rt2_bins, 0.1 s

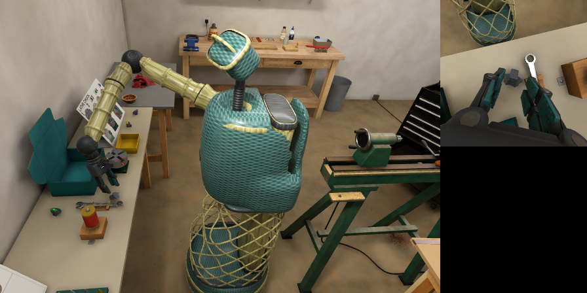R 632 23 75, -28 16 -95, 51 86 -1, 44. Base. Camera 239 986 1054, -10 -79 -61, -99 8 6

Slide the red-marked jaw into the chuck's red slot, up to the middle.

0 128 128 122 127 128 128 185 128 128 128
